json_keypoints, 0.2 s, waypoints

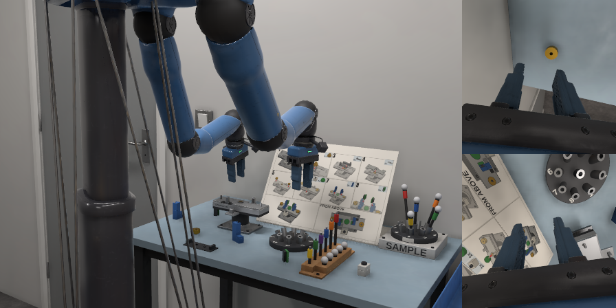R 525 139 161, 0 0 -100, -97 -26 0, 41. L 493 517 112, 17 20 -97, -90 -38 -23, 41. Base. Camera -393 -1182 549, 44 88 -18, 89 -45 1
{"right": {"points": [524.8, 139.1, 281.3, 554.2, 147.0, 161.3, 495.6, 131.3, 161.3]}, "left": {"points": [472.8, 493.9, 227.9, 465.3, 505.9, 104.9, 520.3, 528.9, 119.0]}, "base": [0.0, 0.0, 0.000]}

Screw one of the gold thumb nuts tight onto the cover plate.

{"right": {"points": [525.6, 139.5, 281.0, 554.7, 147.7, 161.0, 496.0, 132.0, 161.0]}, "left": {"points": [491.1, 518.7, 170.5, 474.5, 493.8, 50.3, 507.3, 545.5, 50.7]}, "base": [0.2, -0.2, -0.001]}
